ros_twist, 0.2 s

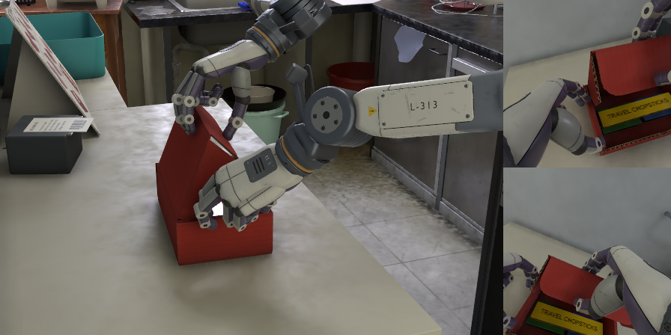R 527 73 950, 26 22 -94, 97 -9 25, 41, tips 14 19 124, 24 75 126, 6 76 125, -10 40 66, -21 39 60. L 512 170 859, -1 -51 -86, -100 -4 4, 64, tips 17 -6 124, 25 -86 125, 6 -85 125, -10 -40 64, -22 -39 58. Base. Camera 733 1047 1311, -24 -89 -39, -96 27 0

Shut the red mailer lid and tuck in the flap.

right_twist: {linear: {x: -0.107, y: 0.008, z: -0.121}, angular: {x: -0.03, y: -0.97, z: -0.22}}
right_gripper: {position: 0.040}
right_thumb: {thumb_x: 0.000, thumb_y: 0.000, thumb_z: 0.000}
right_index: {index_x: 0.000, index_y: 0.000, index_z: 0.000}
right_middle: {middle_x: 0.000, middle_y: 0.000, middle_z: 0.000}
right_ring: {ring_x: 0.000, ring_y: 0.000, ring_z: 0.000}
right_little: {little_x: 0.000, little_y: 0.000, little_z: 0.000}
left_twist: {linear: {x: 0.000, y: 0.000, z: 0.000}, angular: {x: 0.00, y: 0.00, z: 0.00}}
left_gripper: {position: 0.062}
left_thumb: {thumb_x: 0.000, thumb_y: 0.000, thumb_z: 0.000}
left_index: {index_x: 0.000, index_y: 0.000, index_z: 0.000}
left_middle: {middle_x: 0.000, middle_y: 0.000, middle_z: 0.000}
left_ring: {ring_x: 0.000, ring_y: 0.002, ring_z: 0.007}
left_little: {little_x: 0.004, little_y: -0.002, little_z: 0.007}
cmd_vel: {linear: {x: 0.000, y: 0.000}, angular: {z: 0.00}}
